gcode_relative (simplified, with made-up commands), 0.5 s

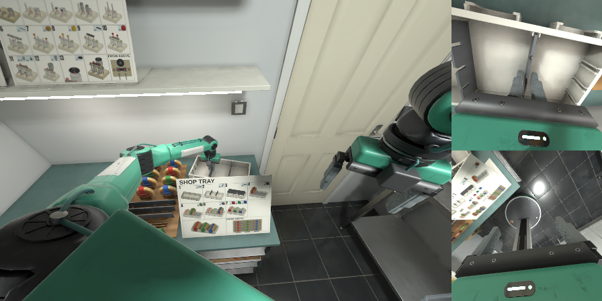R 403 -132 524, 0 0 -100, 0 -100 0, 110. L 666 401 52, 0 0 -100, -26 97 1, 16. Base. Head 26 43. Camera 131 37 808, 65 32 -68, 44 -90 0

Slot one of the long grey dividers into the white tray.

T2 G91 G1 X-29.9 Y17.9 Z61.0 A-0.4 B-0.2 C-6.2 S16.0
